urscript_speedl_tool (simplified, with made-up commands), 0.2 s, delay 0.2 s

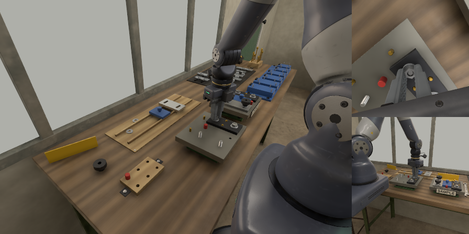R 158 358 570, 0 100 0, 84 0 55, 16. Base. Camera 438, 1 54 84, 100 -2 0

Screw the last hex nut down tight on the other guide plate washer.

speedl(in_tool([-0.003, -0.003, 0.000, 0.00, -0.01, 2.16]), a=5)
rq_move(255)
set_base([0.000, 0.000, 0.00])
